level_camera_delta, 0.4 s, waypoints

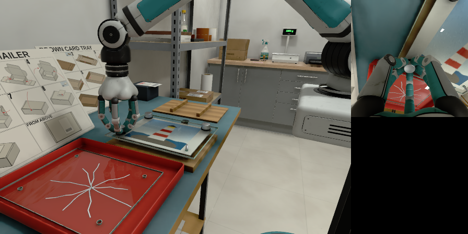R -153 253 599, 0 100 0, 60 0 -80, 20, tips 0 -18 146, 17 -6 146, 12 14 146, -11 15 146, -18 -6 147. Base. Camera 315, 1 34 94, 100 -3 0

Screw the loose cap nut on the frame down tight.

R500499499500597500485t500509496i487505494m489489492r507488493l515505492 B500501500
